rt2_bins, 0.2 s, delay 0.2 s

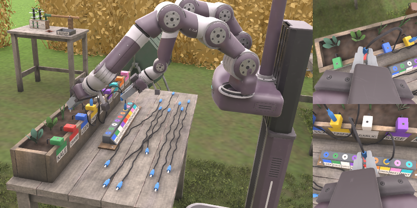R 551 -11 153, 70 15 -69, 26 -96 6, 12. L 653 318 232, 68 -25 -69, -43 -90 -9, 12. Base. Camera 151 1338 716, 16 -91 -39, -98 -20 5

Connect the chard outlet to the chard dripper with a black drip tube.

0 129 129 115 129 126 124 238 129 128 117 124 130 128 238 128 128 128
